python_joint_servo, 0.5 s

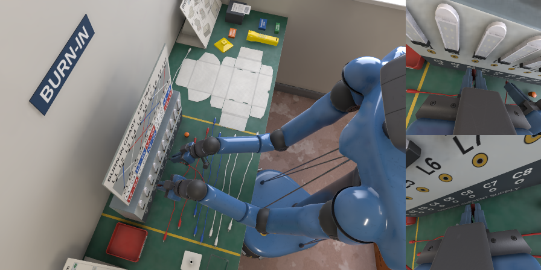R joints -24 18 86 -6 -57 33, 663 27 841, 71 22 -67, 1 -95 -31, 10. L joints -2 16 107 2 -78 5, 661 188 927, 70 -5 -71, 1 -100 8, 10. Torso joints 616. Base. Camera 437 434 2066, 10 -42 -90, -96 -27 2
right.servo_j([-0.426, 0.321, 1.502, -0.107, -0.994, 0.571])
right.gripper.move(0.010)
left.servo_j([-0.037, 0.286, 1.863, 0.029, -1.363, 0.085])
left.gripper.move(0.010)
torso.move(0.616)
base.move(0.000, 0.000, 0.000)

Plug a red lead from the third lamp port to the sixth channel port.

right.servo_j([-0.421, 0.335, 1.481, -0.104, -0.987, 0.567])
right.gripper.move(0.000)
left.servo_j([-0.036, 0.299, 1.843, 0.029, -1.357, 0.084])
left.gripper.move(0.000)
